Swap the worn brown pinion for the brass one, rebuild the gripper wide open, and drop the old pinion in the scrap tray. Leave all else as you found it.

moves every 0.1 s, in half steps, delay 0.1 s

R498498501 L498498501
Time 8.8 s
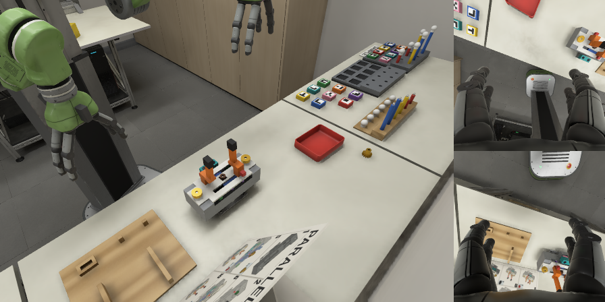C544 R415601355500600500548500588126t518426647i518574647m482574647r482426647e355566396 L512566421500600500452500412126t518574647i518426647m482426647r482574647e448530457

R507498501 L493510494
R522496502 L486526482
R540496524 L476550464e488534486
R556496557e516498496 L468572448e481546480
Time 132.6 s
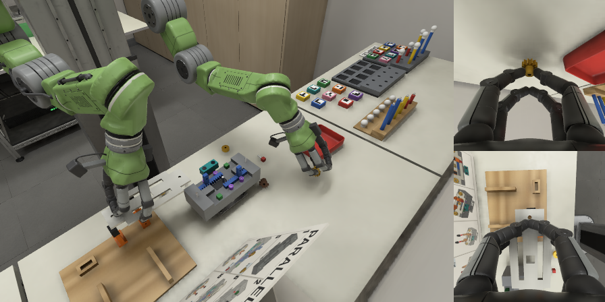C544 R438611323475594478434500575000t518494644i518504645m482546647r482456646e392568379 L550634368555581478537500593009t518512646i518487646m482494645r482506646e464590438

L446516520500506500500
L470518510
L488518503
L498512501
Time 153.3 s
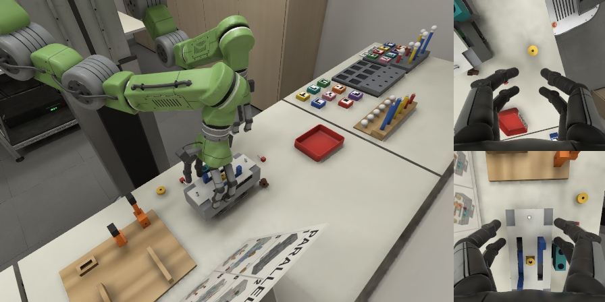C544 R478625344479596482434500575096t519443646i518555646m482554646r482446647e418570379 L498622400500600500466500594035t518526646i518475646m482474647r482526646e448584455

R497478503490500508500r500501500 L480518508500458500500e488512512
R496464502492500508500m500499500 L482518508500460500500e489518511
R490450502497494503500t500501500 L483518505500460500500e489518511
R480450504503488497500i500499500 L483522505500460500500e489518511
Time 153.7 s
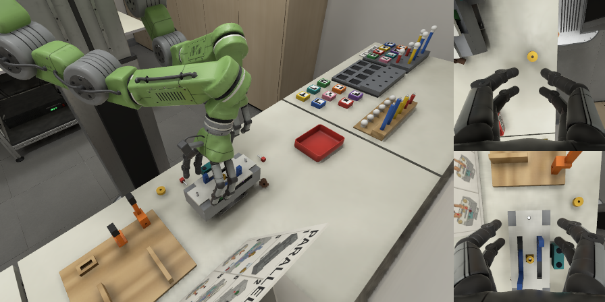C544 R478621344474594477434500575092t519446647i518554646m482554647r482446647e420567380 L495626402500600500443500582035t518526646i518475646m482474647r482526646e446586457

R467466503508480492500 L483526505500462500500e489516511
R456486503511472491500 L483530505500468500500
R450496505513468490500 L488528503500480500500
R450498505515468489500 L494522502
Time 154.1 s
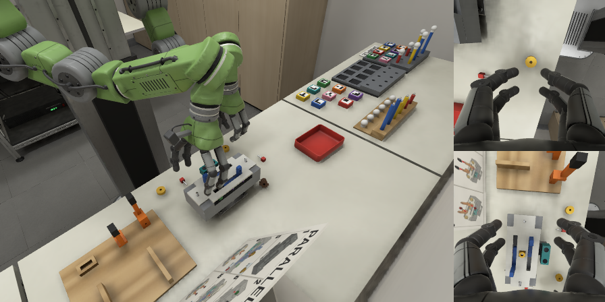C544 R471614345483596479422500563091t519447647i518553646m482553647r482447647e408569382 L492632403500600500422500563035t518526646i518475646m482474647r482526646e444590460

R452500505516468491500 L498512501
R454500504517468493500
R455500506517468493500
R454498504517468493500
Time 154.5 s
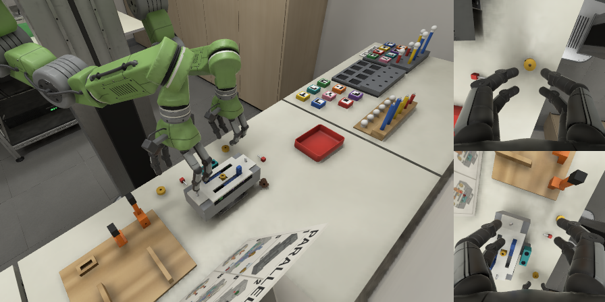C544 R462614347494599487410500543091t519447647i518553646m482553647r482447647e395571383 L492634403500600500422500562035t518526646i518475646m482474647r482526646e444590460

R454498504516470496500
R458498504514472496500
R469500504512478497500
R479500502508486499500
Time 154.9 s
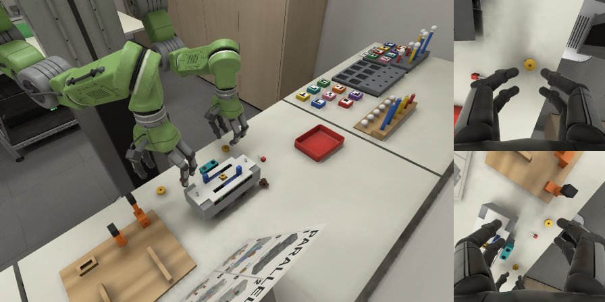C544 R454614348500600497403501523091t519447647i518553646m482553647r482447647e388572385 L491634403500600500422500562035t518526646i518475646m482474647r482526646e444590460

R490500502504494500500 L500500500
R496500502
hold
hold
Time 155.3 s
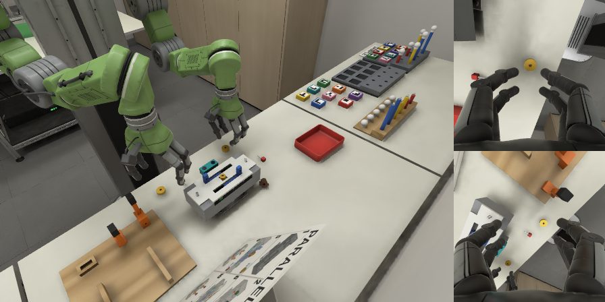C544 R452614348501600500402501519091t519447647i518553646m482553647r482447647e387571385 L492634403500600500422500562035t518526646i518475646m482474647r482526646e444590460

R493508505500488500500t500505500i500494500m500494500r500506500 L494506502500486500500
R489518509500476500500t500510500i500488500m500489500r500511500 L493516503500472500500
R484528513500466500500t500510500i500487500m500488500r500512500 L490528502500466500500
R484532513500462500500t500507500i500487500m500488500r500512500 L492536501499470498500
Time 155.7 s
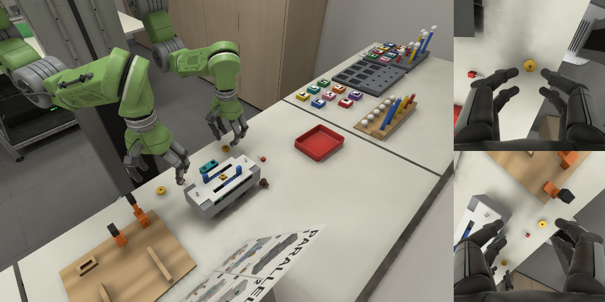C544 R451617349500600500400500509075t519454647i518545646m482546647r482454647e385573386 L491637403500600500414500552035t518526646i518475646m482474647r482526646e443592461

R484534513500460500500t500505500i500488500m500488500r500512500 L494534502497482499500
R482534514500460500500t500504500i500488500m500488500r500512500 L496526502
R482534514500460500500t500507500i500490500m500489500r500511500 L498514501500498500500
R482534514500460500500t500512500i500495500m500495500r500505500
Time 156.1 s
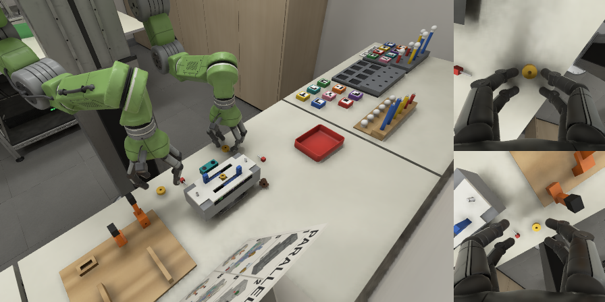C544 R448624352500600500402500480054t519461647i518531646m482531647r482468647e381575388 L490643403500600499409500542035t518526646i518475646m482474647r482526646e442594462

R484540513499464498500t500512500i500497500m500496500r500504500 L498498501500500500500
R487542510499470498500t500505499i500490498m500490498r500510498
R492536506500482500500t500502500i500499500m500498500r500502500
R497524503t500501500 L499500503
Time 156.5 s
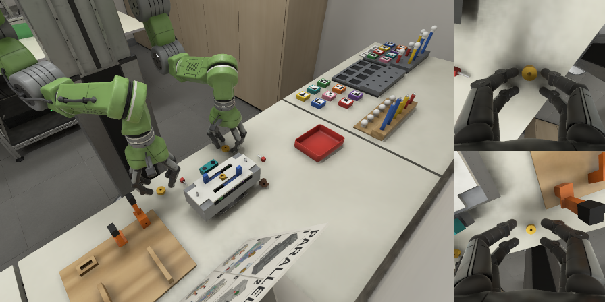C544 R445632354500600500410500457035t519472646i518523646m482523646r482477646e378577390 L490643403500600500409500542035t518526646i518475646m482474647r482526646e442594462

R498512501
hold
Rm500501500
hold
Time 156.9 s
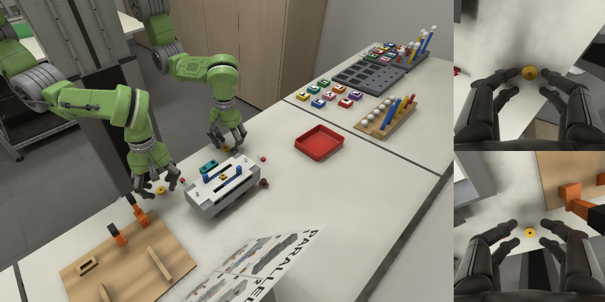C544 R445634354500600500410500456037t519474647i518526646m482525647r482474647e377578390 L490644403500600500409500542035t518526646i518475646m482474647r482526646e442594462

R499500503
R499508503499496498500
R499518503497492499500
R497528503498492501500
R499534503500494500500
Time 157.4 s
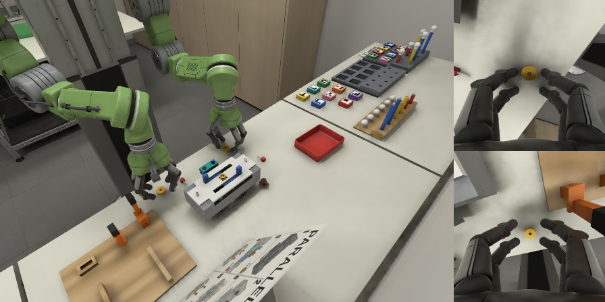C544 R445637354500600500412500453037t519474647i518526646m482526647r482474647e377579391 L490644403500600500409500542035t518526646i518475646m482474647r482526646e442594462

R498532501500496500500
R498524501
R498514501
hold
